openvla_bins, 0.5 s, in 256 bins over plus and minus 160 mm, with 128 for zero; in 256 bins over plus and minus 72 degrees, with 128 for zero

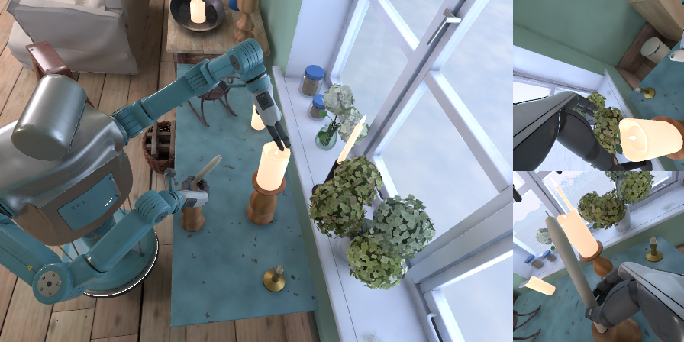R -187 33 991, -11 -48 87, 83 44 34, 13, tips 15 29 124, 22 59 126, 5 57 125. L 52 -113 893, 28 42 86, -38 -78 50, 96, tips 15 12 123, 21 -106 124, 4 -106 125. Camera 1898, 12 -58 -80

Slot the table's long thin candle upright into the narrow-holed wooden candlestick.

127 127 128 126 135 123 1 128 128 128 128 128 128 128 128 128 128 128 128 128 128 128 255 128 128 128 128 128 128 128 128 128
